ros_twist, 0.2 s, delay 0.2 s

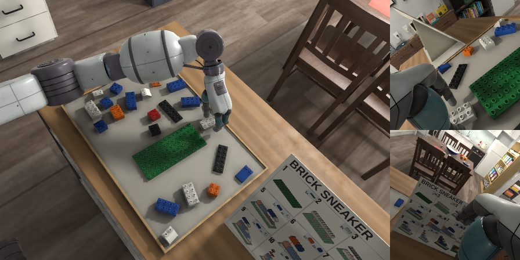R 671 -452 365, 0 0 -100, 100 0 0, 119, tips 21 -14 152, 30 130 154, 6 130 155. L 929 24 39, -1 -4 -100, 9 100 -4, 23, tips 21 -28 153, 22 -88 155, 9 -54 93. Base. Camera 505 -319 848, 37 36 -85, 82 -56 12

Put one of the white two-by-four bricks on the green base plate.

right_twist: {linear: {x: 0.000, y: 0.000, z: 0.000}, angular: {x: 0.00, y: 0.00, z: 0.00}}
right_gripper: {position: 0.119}
right_thumb: {thumb_x: 0.000, thumb_y: 0.000, thumb_z: 0.000}
right_index: {index_x: 0.000, index_y: 0.000, index_z: 0.000}
right_middle: {middle_x: 0.000, middle_y: 0.000, middle_z: 0.000}
left_twist: {linear: {x: 0.000, y: 0.000, z: 0.000}, angular: {x: 0.00, y: 0.00, z: 0.00}}
left_gripper: {position: 0.014}
left_thumb: {thumb_x: 0.001, thumb_y: -0.012, thumb_z: 0.000}
left_index: {index_x: 0.005, index_y: 0.009, index_z: 0.000}
left_middle: {middle_x: 0.000, middle_y: 0.000, middle_z: 0.000}
cmd_vel: {linear: {x: 0.000, y: 0.000}, angular: {z: 0.00}}
